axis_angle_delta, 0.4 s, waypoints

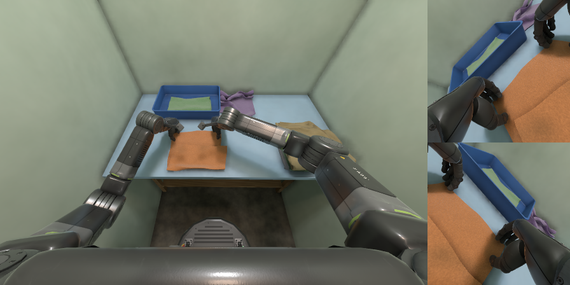R 556 -13 27, 0 0 -100, 96 28 0, 36, tips 15 21 124, 21 72 125, 4 73 125, -13 73 122, -28 75 109. L 544 195 27, 0 0 -100, -98 18 0, 36, tips 15 -21 125, 21 -72 125, 4 -73 125, -13 -74 122, -27 -76 109. Base. Head 0 52. Camera 82 1 592, 59 0 -81, 0 -100 0

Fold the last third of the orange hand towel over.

right position: 0.0 0.1 -1.1; rotation: 0.49 -0.87 0.01 0.9; thumb: 0.0 0.0 0.0; index: 0.0 0.0 0.0; middle: 0.0 0.0 0.0; ring: 0.0 0.0 0.0; little: 0.0 0.0 0.0
left position: 0.0 0.0 -1.2; rotation: -0.11 -0.79 0.60 0.8; gripper: 3.6; thumb: 0.0 0.0 0.0; index: 0.0 0.0 0.0; middle: 0.0 0.0 0.0; ring: 0.0 -0.1 0.0; little: 0.0 0.0 0.0
